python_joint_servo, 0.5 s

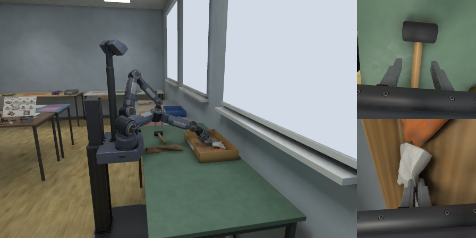R joints -48 105 -83 59 -85 -24 70, 745 16 55, 76 0 -65, -65 -1 -76, 5. L joints 38 16 11 119 -33 41 -87, 338 381 122, 0 0 -100, 99 11 0, 51. Torso joints 596. Base. Camera 144 -1588 688, 19 95 -25, 98 -19 0
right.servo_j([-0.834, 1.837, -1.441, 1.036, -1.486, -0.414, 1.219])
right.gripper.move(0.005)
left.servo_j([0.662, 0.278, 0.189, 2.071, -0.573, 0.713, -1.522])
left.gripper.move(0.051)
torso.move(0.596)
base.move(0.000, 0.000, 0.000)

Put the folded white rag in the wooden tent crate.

right.servo_j([-0.857, 1.831, -1.380, 1.085, -1.446, -0.375, 1.143])
right.gripper.move(0.004)
